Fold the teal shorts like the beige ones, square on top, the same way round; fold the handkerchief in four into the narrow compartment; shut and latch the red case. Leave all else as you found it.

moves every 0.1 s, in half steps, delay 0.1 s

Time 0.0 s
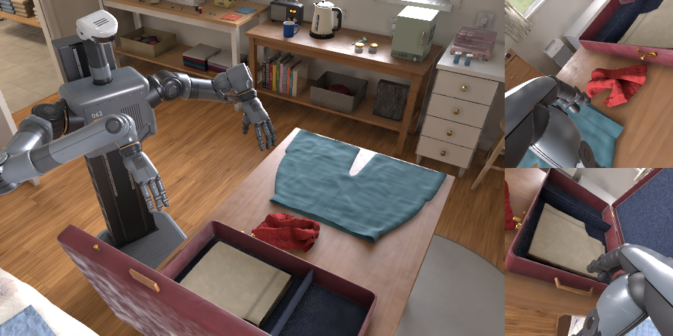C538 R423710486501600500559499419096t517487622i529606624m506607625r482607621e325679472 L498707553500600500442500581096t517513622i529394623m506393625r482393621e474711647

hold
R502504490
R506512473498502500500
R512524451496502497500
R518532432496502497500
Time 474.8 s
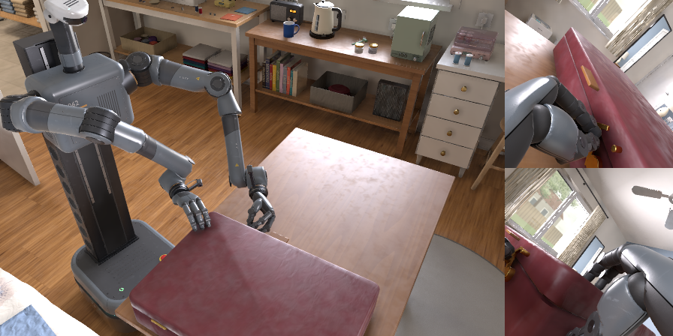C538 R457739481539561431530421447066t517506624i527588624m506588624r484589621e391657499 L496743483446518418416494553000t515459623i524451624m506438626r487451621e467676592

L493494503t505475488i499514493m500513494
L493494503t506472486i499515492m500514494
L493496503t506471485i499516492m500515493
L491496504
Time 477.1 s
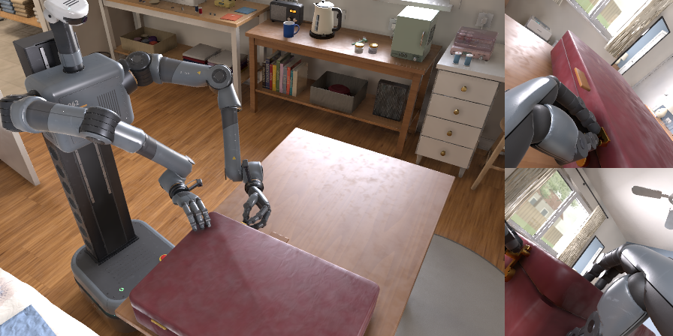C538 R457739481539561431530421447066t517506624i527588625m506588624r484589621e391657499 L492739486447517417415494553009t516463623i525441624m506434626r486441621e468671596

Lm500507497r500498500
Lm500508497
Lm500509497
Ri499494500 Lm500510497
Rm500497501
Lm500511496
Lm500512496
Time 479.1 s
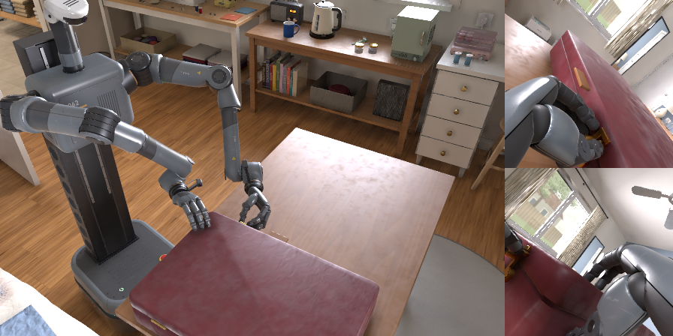C538 R457739481539561431530421447065t517506624i527587624m506588624r484589621e391657499 L492739485447517417415494553014t517468624i525439624m506437625r486438621e468671596

Ri500496501m500498501 Lm500516493
L495500503
L493500503
L493500505
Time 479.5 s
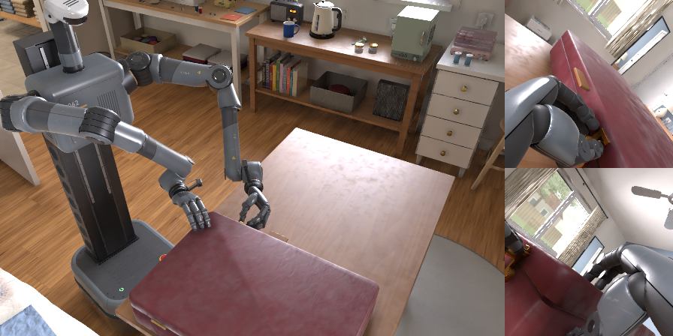C538 R457739481539561431530421447066t517506624i527588625m506588625r484589621e391657499 L492739485447517417416494553013t517468624i525439624m506438625r486438621e468671596

hold
hold
Lm500515492
Ri500496500m500498500
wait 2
Rt500498500i500498500m500499500r500501500 Lt500501500
Rt500493500i500504500m500506500r499506500 L497502504t500506500i501494501m500508494r499494500
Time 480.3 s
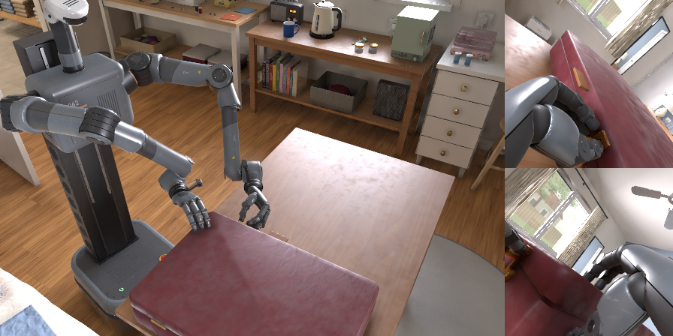C538 R457739481539561431530421447066t517505624i527588625m506588625r484589621e391657499 L492738486447517417416494553013t517468624i525439624m506438625r486438621e468671596

R500504498t500488500i501512500m500514500r499511500 L499502504t500512500i501488501m500504494r499491500
R500500498t500485498i502516499m500521499r499512500 L503502507t500516500i502484500m500495496r499485500
R500494500t500489498m500515499r499512500 L506500511t500518499i502483499m500487498r498482500
R497490504i501506498m500506499 L507496514t500518500i502483500m500478501r499486500
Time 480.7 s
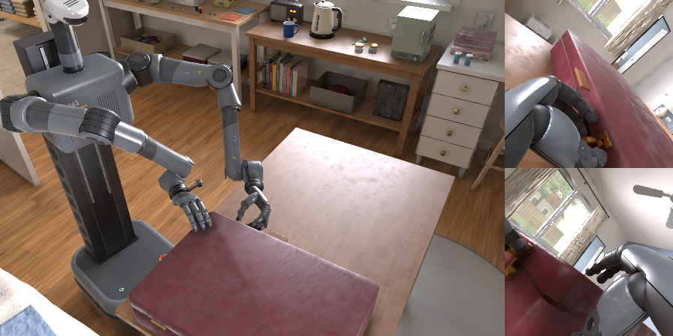C538 R457740481539562432531421447096t517490623i529604624m506608624r482603621e391657499 L493739487446517417416493553040t517484624i526422625m506433620r485422621e468671597

R493484503t500497499i500502499m500499500 L513492519t500518500i502483500m500478504r499484500
R489478502 L519490526t500518500i502484500m500478503r498482500
R487474504 L520488531t500517498i501487500m500478502r498483500
R485472505 L520484535i501492499m500484500e502484519
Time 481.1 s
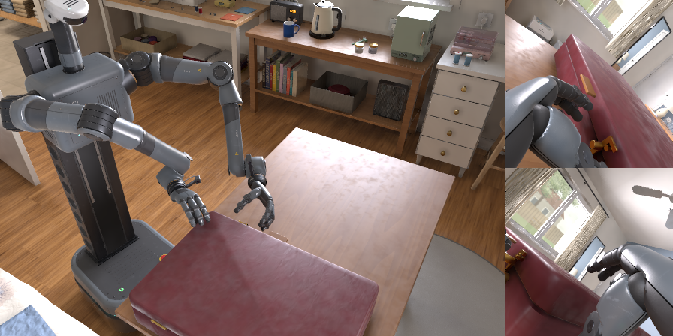C538 R455735482539562432531421446096t517487622i529606623m506607624r482607621e390652498 L496737492447518417416493553089t516508623i528400625m506404624r483400622e468669601

R481470502 L521478539i501494498m500489500r499493499e502478523
R475468501 L522476543i500496499e500476529
R469466500 L521472547e500474533
R465462499e495478497 L524466552r500499500e497472536
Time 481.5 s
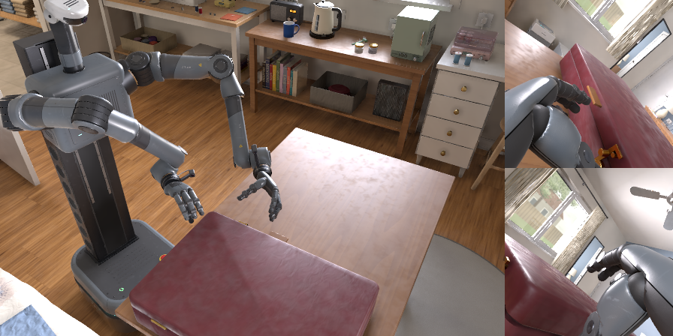C538 R451729482539562432531421446096t517487622i529606623m506607624r482607621e389647497 L500733500447518417416493553096t516513622i529394623m506393624r482393621e469665605

R462458498 L525462558e496472540
R457458500 L524462564e493472545
R453454499e478446498 L527454567e490466547
R451454498e481440514 L525454568e485472552
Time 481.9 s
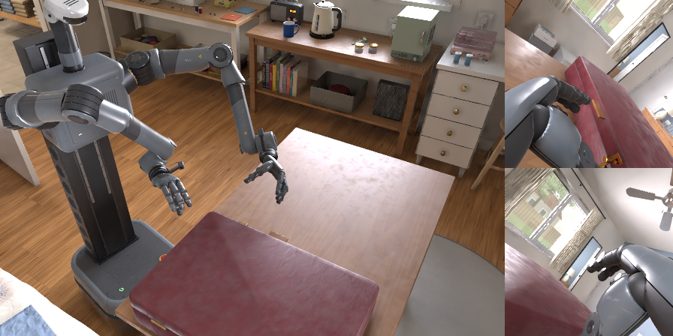C538 R440719482539562432531421446096t517487622i529606623m506607624r482607621e384634494 L507723515447517417416493553096t516513622i529394623m506393624r482393621e467657616

R458460498498500500500e483448515 L521458559e486482550
R468472498 L515470546e489490536
R482486496 L510486522
hold
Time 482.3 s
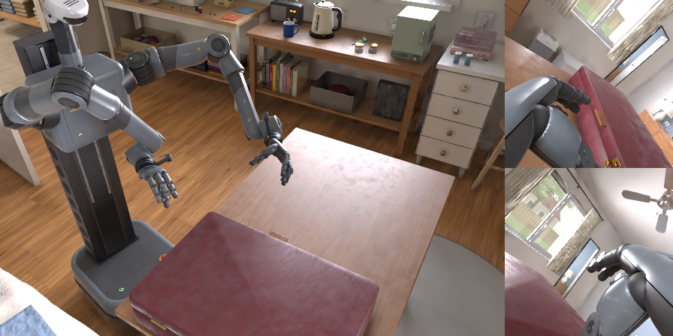C538 R433713482539561431531421447096t517487622i529606623m506607624r482607621e381626496 L510716525446517417416493553096t516513622i529394623m506393624r482393621e465654624

L500502498
hold
hold
hold
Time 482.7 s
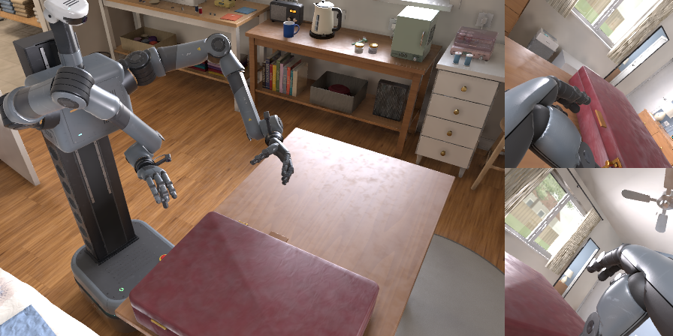C538 R433713482539561431531421447096t517487622i529606623m506607624r482607621e381626496 L510716524446517417416493553096t516513622i529394623m506393624r482393621e465654624

hold
R500500500
hold
hold
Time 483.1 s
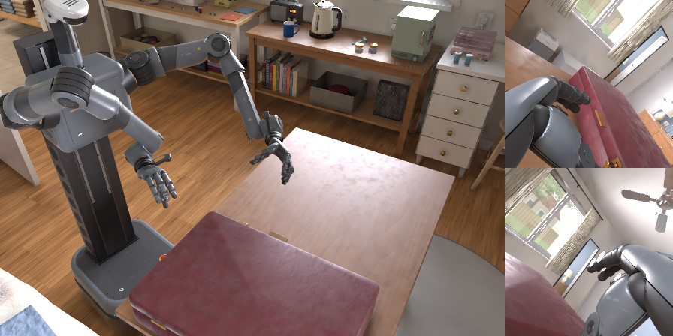C538 R433713482539561431531421447096t517487622i529606623m506607624r482607621e381626496 L510716524446517417416493553096t516513622i529394623m506393624r482393621e465654624

hold
hold
hold
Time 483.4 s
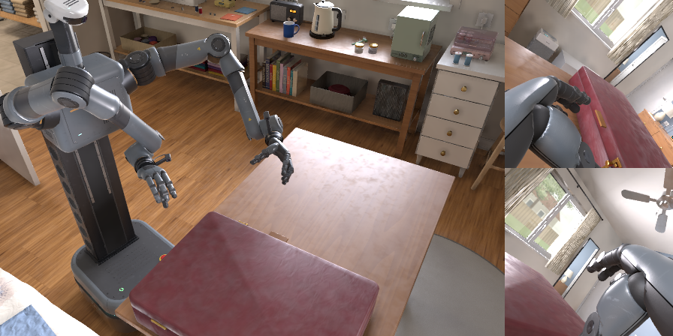C538 R433713482539561431531421447096t517487622i529606623m506607624r482607621e381626496 L510716524446517417416493553096t516513622i529394623m506393624r482393621e465654624

hold
hold
hold
hold
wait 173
done
